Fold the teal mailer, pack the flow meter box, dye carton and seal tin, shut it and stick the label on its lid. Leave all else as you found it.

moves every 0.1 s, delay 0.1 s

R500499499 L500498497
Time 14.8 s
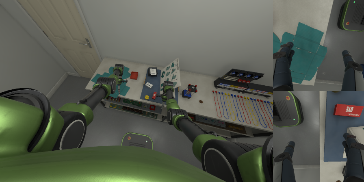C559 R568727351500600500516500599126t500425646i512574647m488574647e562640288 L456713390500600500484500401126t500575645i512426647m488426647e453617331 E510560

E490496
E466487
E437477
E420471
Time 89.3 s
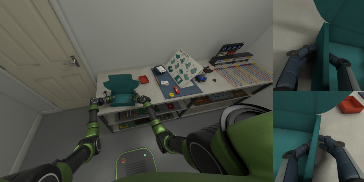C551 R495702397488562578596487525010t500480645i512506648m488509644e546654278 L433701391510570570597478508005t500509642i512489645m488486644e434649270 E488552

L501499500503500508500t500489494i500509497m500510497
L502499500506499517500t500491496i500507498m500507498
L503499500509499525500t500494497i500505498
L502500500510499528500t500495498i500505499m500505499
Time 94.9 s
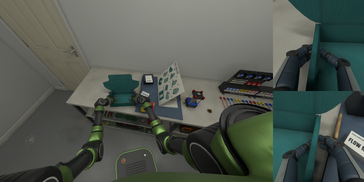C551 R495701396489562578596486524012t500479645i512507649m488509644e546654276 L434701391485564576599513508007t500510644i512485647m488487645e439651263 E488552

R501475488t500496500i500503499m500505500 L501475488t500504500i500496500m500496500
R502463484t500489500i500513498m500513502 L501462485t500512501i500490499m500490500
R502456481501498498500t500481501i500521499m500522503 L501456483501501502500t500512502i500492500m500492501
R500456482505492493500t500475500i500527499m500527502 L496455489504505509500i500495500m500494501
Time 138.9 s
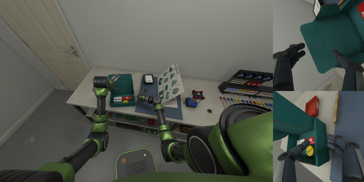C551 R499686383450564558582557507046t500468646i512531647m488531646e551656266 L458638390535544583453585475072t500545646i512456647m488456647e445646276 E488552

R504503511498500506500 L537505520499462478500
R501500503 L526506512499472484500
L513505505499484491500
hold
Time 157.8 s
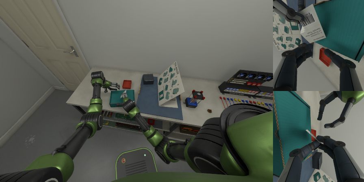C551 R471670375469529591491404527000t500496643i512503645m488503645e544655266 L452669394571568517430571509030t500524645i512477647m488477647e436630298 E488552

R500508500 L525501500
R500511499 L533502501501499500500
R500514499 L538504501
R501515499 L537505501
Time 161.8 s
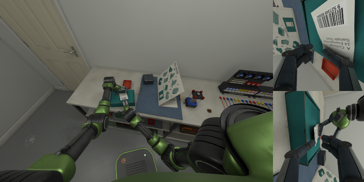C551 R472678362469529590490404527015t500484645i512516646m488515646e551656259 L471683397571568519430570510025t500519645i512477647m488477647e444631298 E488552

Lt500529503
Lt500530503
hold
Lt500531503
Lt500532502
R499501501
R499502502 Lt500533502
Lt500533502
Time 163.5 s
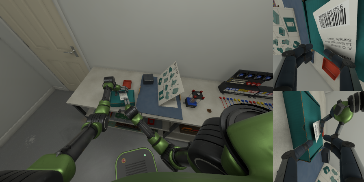C551 R477678364472538588501408539028t500476645i512522646m488522646e551656260 L471682397571568519430571510028t500522645i512477647m488477647e444631299 E488552

R546499532466520535500i500501500
R540505531468518534500
R532511526471514528500
R521515519478509521500 L497512497
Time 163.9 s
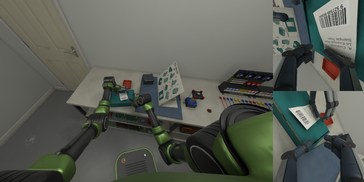C551 R494678374471561574544440566030t500476645i512523646m488523646e548656267 L471682397571568519430571510028t500522645i512477647m488477647e444631299 E488552

R510518510 L493510495
R503519504 L489508492
R499517500 L487507487
R499512499 L489507479
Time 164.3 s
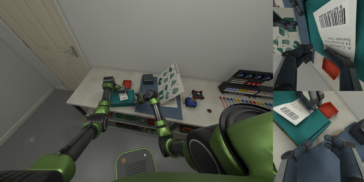C551 R499684378464568564559463572029t500477645i512523646m488523646e548655273 L470682396571568519430571510029t500523645i512477647m488477647e443632297 E488552

R498509499 L496509470t500532501
Rt500494502 L503511463
Rt500491503 L508513459t500527501
Rt500490503 L512513460t500525501
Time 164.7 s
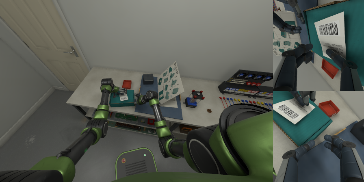C551 R499686378464568564559463572023t500482643i512523646m488523646e548655272 L468681391571568520430570511035t500529646i512477647m488477647e443638290 E488552

Rt500488504 L516514465t500523501
Rt500487504 L519513477t500521502
Rt500486504 L520513492t500519502
Rt500485504 L516513509t500518502
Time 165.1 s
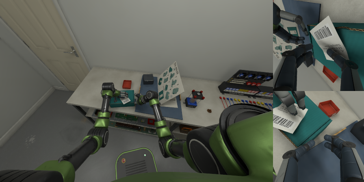C551 R500686379464568564559463572024t500482644i512523646m488523646e549655273 L473681379570568521429569511037t500531646i512477647m488477647e445644281 E488552

Rt500483504 L509513522t500516502
Rt500482504 L501512531t500515502
Rt500481504 L494510536t500516502
Rt500482503 L489509533
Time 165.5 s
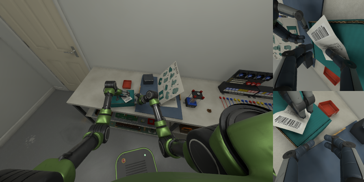C551 R500686379465568565559463571026t500480645i512523646m488523646e548655273 L475682385570569519429570510033t500527646i512477647m488477647e446640288 E488552

L484508525t500518502
R498500499500500500500t500495500 L478508513t500518502
Rt500504499 L471506502
Rt500511498 L471506490
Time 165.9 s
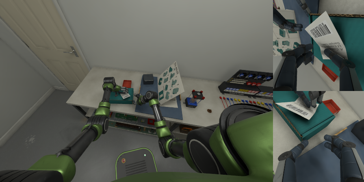C551 R499688378465568564559463572043t500463648i512523646m488523646e549655272 L471682394571568518430571510029t500523646i512477647m488477647e444633296 E488552

Rt500511498 L477506480
Rt500508499 L488507472
L498507465
L506508461
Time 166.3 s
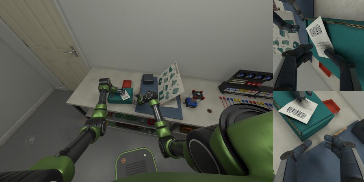C551 R499688378465568564559463572032t500474646i512523646m488523646e549655271 L463682390571568519430571510030t500525646i512477647m488477647e441637291 E488552

L510509459
R500496500 L511506464
R500489500 L509499472t500517502
R502480500 L504491481t500515502
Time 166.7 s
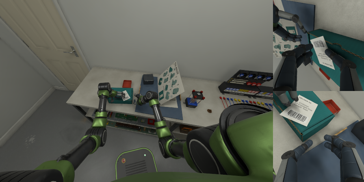C551 R499687378465568564559463572030t500476646i512523646m488523646e549655271 L465682378570568520429570510033t500527646i512477647m488477647e442644280 E488552

R506473499 L497485488
R516466497 L483478491t500507501
R531460494 L463472491t500498500
R540459492501501500500 L447470489t500488498
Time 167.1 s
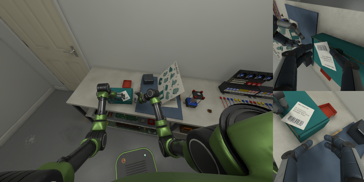C551 R502679377465568564559463572030t500476646i512523646m488523646e549655272 L464678373571568518430570509046t500540648i512477647m488477647e442646276 E488552

R541464492 L439470488t500486498
R532474494 L441473488t500489498
R518486497 L448477490t500494499
L462483492
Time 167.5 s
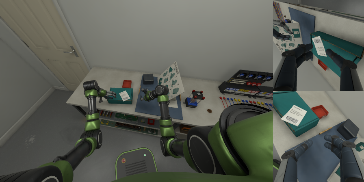C551 R515666375465568565560463571030t500476646i512523646m488523646e551655272 L445667369571568519430571509033t500527646i512477647m488477647e435645277 E488552

R501499499 L479490496
L492496497
hold
hold
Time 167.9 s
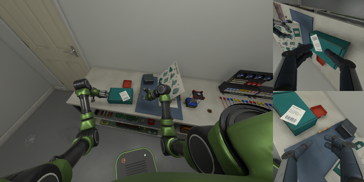C551 R517664375465568565560463571030t500476646i512523646m488523646e552655272 L435663367571568518430571509030t500525646i512477647m488477647e431644278 E488552

hold
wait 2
R500499498
hold
hold
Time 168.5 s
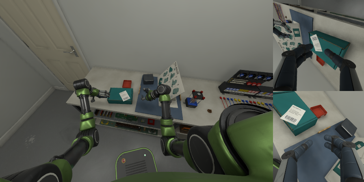C551 R517664375465568565560463571030t500476646i512523646m488523646e551655272 L435663367571568518430571509030t500525646i512477647m488477647e431644278 E488552

hold
R493503496505498499500t500502499i500498500m500498500 L504499505500494497500
R483508493511495496500t500504499 L508499512500487494500
R467516487519490490500t500502500 L513498522500475488500
